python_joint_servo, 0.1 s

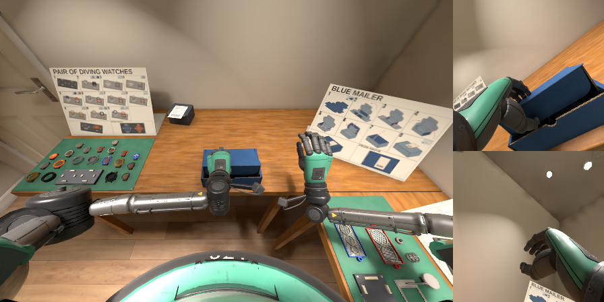R joints 50 66 -106 110 -90 -94 134, 439 -246 1095, 100 2 1, -1 7 100, 26, tips 15 27 124, 21 67 125, 4 67 125, -13 68 122, -28 70 109. L joints 44 31 -87 118 -20 -88 88, 421 9 982, 47 2 -88, -88 -2 -47, 53, tips 15 -13 124, 21 -81 125, 4 -81 125, -12 -79 122, -28 -77 109. Torso joints 393. Base. Head 0 48. Camera 84 0 1449, 66 0 -75, 0 -100 0
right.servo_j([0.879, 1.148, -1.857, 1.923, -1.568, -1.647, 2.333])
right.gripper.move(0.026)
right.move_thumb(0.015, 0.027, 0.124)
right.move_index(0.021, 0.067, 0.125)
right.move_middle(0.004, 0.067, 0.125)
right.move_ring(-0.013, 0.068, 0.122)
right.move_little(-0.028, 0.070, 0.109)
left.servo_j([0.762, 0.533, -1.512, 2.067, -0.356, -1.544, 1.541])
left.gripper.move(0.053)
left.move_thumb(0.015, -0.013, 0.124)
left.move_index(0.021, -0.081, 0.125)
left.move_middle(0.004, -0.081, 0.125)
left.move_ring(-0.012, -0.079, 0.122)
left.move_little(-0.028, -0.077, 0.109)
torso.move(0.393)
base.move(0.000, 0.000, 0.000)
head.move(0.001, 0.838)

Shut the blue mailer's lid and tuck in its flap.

right.move_thumb(0.015, 0.027, 0.125)
right.move_index(0.021, 0.068, 0.126)
left.servo_j([0.761, 0.533, -1.511, 2.067, -0.351, -1.542, 1.541])
left.gripper.move(0.038)
left.move_thumb(0.015, -0.020, 0.124)
left.move_index(0.020, -0.076, 0.125)
left.move_middle(0.004, -0.078, 0.125)
left.move_ring(-0.012, -0.076, 0.121)
left.move_little(-0.028, -0.076, 0.109)
